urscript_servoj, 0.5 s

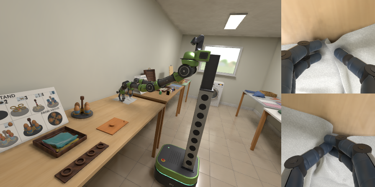R joints -9 48 46 9 -54 166, 795 -95 852, 2 1 -100, -94 -34 -2, 0, tips 0 -1 144, 12 2 145, -12 6 147. L joints -7 50 40 11 -51 163, 799 115 837, 0 0 -100, 94 -35 0, 19, tips 0 18 145, 12 -18 146, -12 -18 146. Torso joints 568. Base. Camera -61 1470 1381, 39 -88 -26, -90 -43 11
servoj([-0.1554, 0.8413, 0.8048, 0.1589, -0.9430, 2.8986]) # right
rq_move(255) # right
set_thumb([0.000, -0.001, 0.144]) # right
set_index([0.012, 0.002, 0.145]) # right
set_middle([-0.012, 0.006, 0.147]) # right
servoj([-0.1256, 0.8744, 0.7023, 0.1856, -0.8983, 2.8464]) # left
rq_move(216) # left
set_thumb([0.000, 0.018, 0.145]) # left
set_index([0.012, -0.018, 0.146]) # left
set_middle([-0.012, -0.018, 0.146]) # left
set_torso([0.568])
set_base([0.000, 0.000, 0.0000])

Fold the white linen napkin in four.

servoj([-0.1553, 0.8492, 0.7866, 0.1606, -0.9327, 2.8961]) # right
rq_move(111) # right
set_thumb([0.000, -0.045, 0.146]) # right
set_index([0.012, 0.043, 0.147]) # right
set_middle([-0.012, 0.043, 0.147]) # right
servoj([-0.1284, 0.8906, 0.6964, 0.1819, -0.9088, 2.8523]) # left
rq_move(110) # left
set_thumb([0.000, 0.045, 0.145]) # left
set_index([0.012, -0.044, 0.146]) # left
set_middle([-0.012, -0.043, 0.147]) # left
